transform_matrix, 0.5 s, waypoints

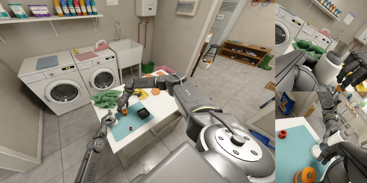R 538 -192 81, 5 0 -100, -24 97 -1, 46, tips 12 10 104, 20 68 105, 5 69 105, -8 34 55, -18 33 48. L 519 -103 79, 22 -95 -24, -98 -22 -1, 23, tips 13 -20 104, 20 -54 105, 5 -58 105, -9 -36 47, -18 -35 43. Base. Head -33 43. Camera 123 -46 663, 61 -39 -69, -54 -84 0
right matrix: -0.968 -0.243 0.053 0.538 -0.244 0.970 0.001 -0.192 -0.052 -0.012 -0.999 0.081; gripper: 0.046; thumb: 0.012 0.010 0.104; index: 0.020 0.068 0.105; middle: 0.005 0.069 0.105; ring: -0.008 0.034 0.055; little: -0.018 0.033 0.048
left matrix: 0.043 -0.976 0.216 0.519 -0.233 -0.220 -0.947 -0.103 0.971 -0.009 -0.237 0.079; gripper: 0.023; thumb: 0.013 -0.020 0.104; index: 0.020 -0.054 0.105; middle: 0.005 -0.058 0.105; ring: -0.009 -0.036 0.047; little: -0.018 -0.035 0.043
base: 0.000 0.000 0.000
head: -0.571 0.755

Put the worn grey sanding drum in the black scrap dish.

right matrix: -0.925 -0.336 0.178 0.524 -0.338 0.941 0.018 -0.134 -0.174 -0.043 -0.984 0.191; index: 0.020 0.069 0.105; ring: -0.009 0.034 0.055; little: -0.018 0.033 0.049
left matrix: 0.043 -0.976 0.215 0.519 -0.228 -0.220 -0.949 -0.104 0.973 -0.008 -0.231 0.079; gripper: 0.009; thumb: 0.014 -0.051 0.092; index: 0.018 -0.039 0.099; middle: 0.005 -0.044 0.099; ring: -0.009 -0.036 0.048
head: -0.568 0.755
